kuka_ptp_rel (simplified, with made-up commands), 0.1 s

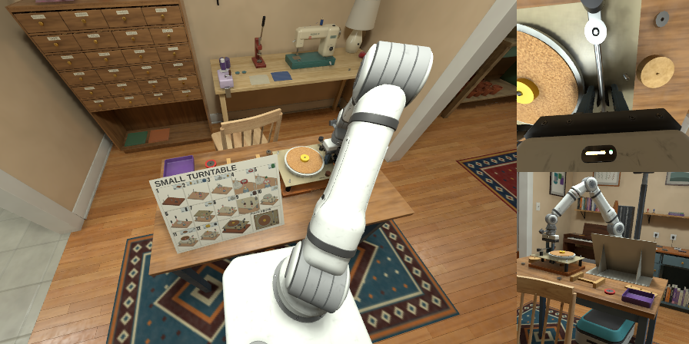R joints 33 37 104 0 39 -36, 509 -290 900, 0 0 -100, 5 -100 0, 30. Torso joints 518. Base. Head -11 51. Camera -2 136 1546, 61 -11 -78, -18 -98 0

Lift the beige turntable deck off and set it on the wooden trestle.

GRIP(0.1)
